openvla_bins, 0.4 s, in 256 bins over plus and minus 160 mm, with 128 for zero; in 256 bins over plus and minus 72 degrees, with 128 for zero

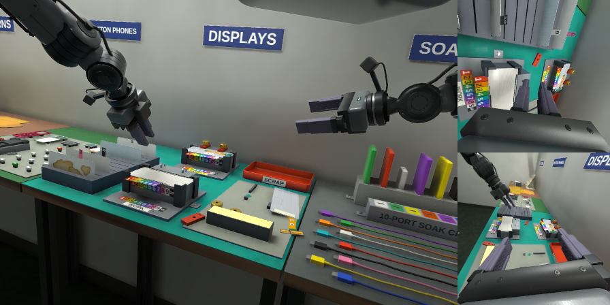R 181 -82 651, -82 4 57, 47 -53 71, 94. L -218 -41 753, 15 62 77, 36 -76 55, 20. Base. Camera 316, 10 -96 -25

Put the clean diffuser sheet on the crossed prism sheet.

128 128 128 128 128 128 255 107 110 195 108 124 136 54 128 128 128
